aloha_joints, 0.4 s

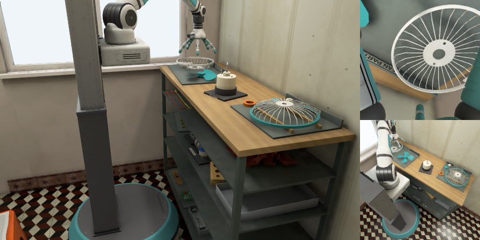R joints -41 54 66 0 59 -29, 570 451 1021, 0 0 -100, 33 94 0, 158, tips 0 -119 128, 110 -36 130, 69 94 130, -68 94 130, -110 -36 130. Torso joints 806. Base. Camera -51 -1320 1359, 25 88 -40, 96 -27 0
[-0.723, 0.948, 1.159, 0.000, 1.033, -0.511, 1.00, 0.000, -0.119, 0.128, 0.110, -0.036, 0.130, 0.069, 0.094, 0.130, -0.068, 0.094, 0.130, -0.110, -0.036, 0.130, 0.806, 0.000, 0.000, 0.000]

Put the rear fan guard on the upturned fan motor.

[-0.733, 0.977, 1.111, 0.000, 1.053, -0.421, 1.00, 0.000, -0.090, 0.147, 0.085, -0.028, 0.146, 0.053, 0.072, 0.146, -0.052, 0.073, 0.146, -0.086, -0.028, 0.146, 0.806, 0.000, 0.000, 0.000]
